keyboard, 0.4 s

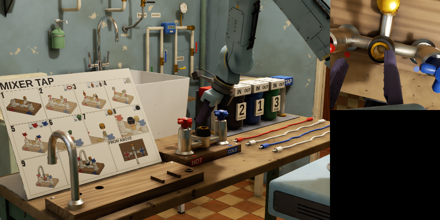R 127 295 1356, -41 89 19, 43 0 90, 51. Base. Camera 399, 0 20 98, 100 0 0

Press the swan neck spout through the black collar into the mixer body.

> a27 r32 s40 k1 q27 l7
